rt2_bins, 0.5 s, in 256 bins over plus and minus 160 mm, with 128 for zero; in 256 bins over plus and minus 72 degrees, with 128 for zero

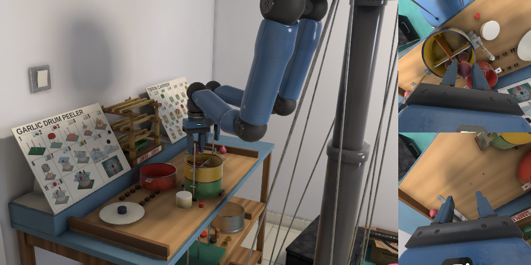R 464 -264 937, 1 1 -100, 48 88 1, 52. L 420 -10 973, 0 1 -100, 66 75 1, 34. Base. Camera -168 1253 1480, 40 -87 -30, -91 -42 3

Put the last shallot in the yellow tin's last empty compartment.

0 139 47 102 129 127 74 115 92 125 112 127 127 123 254 128 128 128
